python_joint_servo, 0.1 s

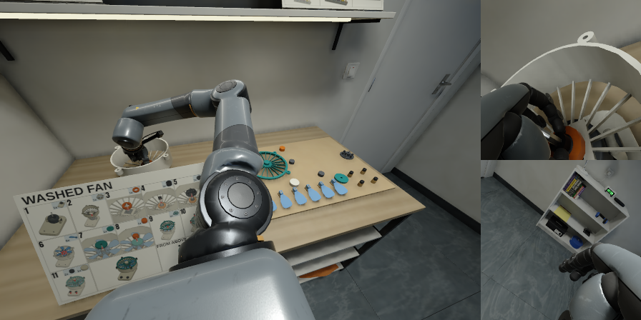R joints -66 102 83 144 84 -67 57, 435 -267 267, -1 0 -100, 100 1 -1, 96, tips 17 -13 122, 29 106 123, 6 107 125, -18 107 121. L joints 77 89 121 90 -74 -50 -50, -197 688 103, 3 0 -100, 53 -85 2, 7, tips 17 -29 107, 25 -61 108, 6 -44 66, -13 -41 58. Torso joints 588. Base. Head 76 40. Camera 71 83 553, 19 75 -64, 97 -24 0
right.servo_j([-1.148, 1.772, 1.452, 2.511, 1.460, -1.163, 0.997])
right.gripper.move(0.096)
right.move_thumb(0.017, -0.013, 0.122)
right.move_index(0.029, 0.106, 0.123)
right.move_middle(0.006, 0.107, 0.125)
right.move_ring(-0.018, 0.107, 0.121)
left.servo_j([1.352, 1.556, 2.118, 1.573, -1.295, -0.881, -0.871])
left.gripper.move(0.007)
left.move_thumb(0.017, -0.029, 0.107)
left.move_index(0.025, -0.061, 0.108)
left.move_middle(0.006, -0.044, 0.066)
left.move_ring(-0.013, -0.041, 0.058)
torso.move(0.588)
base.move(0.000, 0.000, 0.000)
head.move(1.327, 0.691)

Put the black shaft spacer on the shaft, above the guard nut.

right.servo_j([-1.147, 1.773, 1.453, 2.512, 1.459, -1.164, 0.998])
right.move_index(0.029, 0.106, 0.124)
left.servo_j([1.352, 1.558, 2.121, 1.571, -1.297, -0.878, -0.869])
left.gripper.move(0.000)
left.move_thumb(0.018, -0.031, 0.106)
left.move_index(0.025, -0.058, 0.107)
left.move_middle(0.006, -0.044, 0.065)
left.move_ring(-0.013, -0.042, 0.058)
